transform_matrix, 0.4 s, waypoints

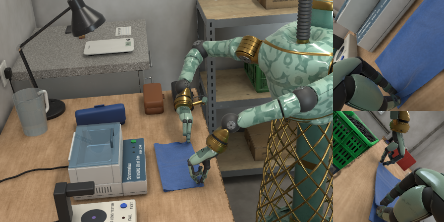R 370 -239 19, 31 26 -91, 71 58 40, 0, tips 13 33 103, 14 46 104, 6 37 55. L 526 -69 17, 5 7 -100, -78 62 0, 0, tips 13 -33 104, 14 -46 105, 6 -37 55. Camera 1432 664 867, -65 -60 -47, -66 75 -6
right matrix: -0.636 0.705 0.313 0.370 0.772 0.582 0.256 -0.239 -0.002 0.404 -0.915 0.019; gripper: 0.000; thumb: 0.013 0.033 0.103; index: 0.014 0.046 0.104; middle: 0.006 0.037 0.055
left matrix: -0.619 -0.784 0.054 0.526 -0.781 0.621 0.072 -0.069 -0.090 0.002 -0.996 0.017; gripper: 0.000; thumb: 0.013 -0.033 0.104; index: 0.014 -0.046 0.105; middle: 0.006 -0.037 0.055

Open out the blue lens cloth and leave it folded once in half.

right matrix: -0.632 0.710 0.311 0.369 0.775 0.578 0.255 -0.240 0.001 0.402 -0.916 0.022; gripper: 0.017; thumb: 0.013 0.018 0.104; index: 0.013 0.061 0.105; middle: 0.005 0.037 0.060
left matrix: -0.617 -0.785 0.059 0.526 -0.782 0.620 0.069 -0.069 -0.091 -0.003 -0.996 0.017; gripper: 0.016; thumb: 0.013 -0.017 0.105; index: 0.013 -0.061 0.106; middle: 0.006 -0.037 0.062
